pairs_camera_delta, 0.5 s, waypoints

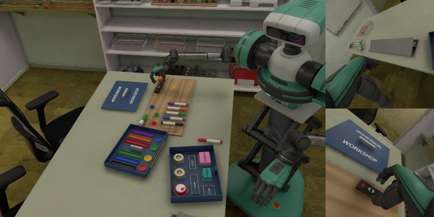R -26 -171 2009, 6 77 63, -94 -17 30, 40, tips 15 19 125, 24 74 125, 6 74 125, -10 40 66, -21 39 60. L 365 290 1118, 5 78 63, 79 -42 46, 96, tips 15 12 123, 21 -106 124, 4 -106 125, -13 -107 122, -28 -104 102. Base. Camera 1196, -6 -77 -63

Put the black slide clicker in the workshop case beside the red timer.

R: position x=+2 y=+29 z=+22 rotation rx=+0.0 ry=+0.0 rz=+0.0 grip=-14 thumb thumb_x=+0 thumb_y=+9 thumb_z=+0 index index_x=+0 index_y=-7 index_z=+0 middle middle_x=+0 middle_y=-7 middle_z=+0 ring ring_x=+0 ring_y=+0 ring_z=-1 little little_x=+1 little_y=+0 little_z=+0 | L: position x=+0 y=+0 z=+0 | base forward=+0 left=+0 turn_left=+0.0
